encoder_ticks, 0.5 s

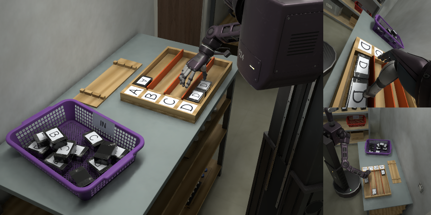R joints -50 29 48 71 107 -67 -106, 69 -482 86, 8 3 -100, 90 43 9, 81, tips 12 -15 101, 18 91 103, 3 95 102, -11 95 99, -24 92 83. Torso joints 896. Base. Camera 516 708 924, -20 -77 -61, -97 25 1
1476,2377,2593,2859,3262,1285,845,81,12,-15,101,18,91,103,3,95,102,-11,95,99,-24,92,83,896,0,0,2048

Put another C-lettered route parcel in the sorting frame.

1464,2425,2500,2926,3247,1224,746,81,12,-15,101,18,94,101,3,95,102,-11,95,99,-24,93,82,896,0,0,2048
